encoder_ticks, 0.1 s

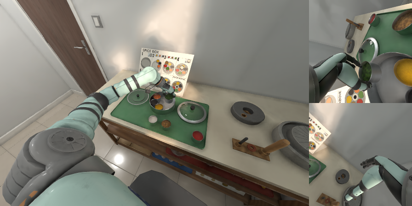R joints 139 59 -90 78 -110 104 -164, 522 -138 537, 0 0 -100, 100 0 0, 81, tips 13 -10 103, 18 89 104, 3 90 105. L joints 46 54 -31 89 104 -73 -40, 570 241 109, 34 6 -94, -18 98 -1, 31, tips 12 -9 105, 13 -68 105, 6 -36 54. Torso joints 262. Base. Head 32 42. Camera 119 45 569, 56 39 -73, 52 -85 -6
3625,2714,1021,2931,797,3227,178,81,13,-10,103,18,89,104,3,90,105,2574,2666,1695,3055,3235,1221,1596,31,12,-9,105,13,-68,105,6,-36,54,262,0,0,2048,2410,2525

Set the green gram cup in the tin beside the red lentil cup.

3625,2714,1020,2931,797,3227,177,81,13,-10,103,18,89,104,3,90,105,2627,2639,1708,2880,3311,1165,1457,16,14,-22,103,14,-56,104,5,-37,53,262,0,0,2048,2410,2524
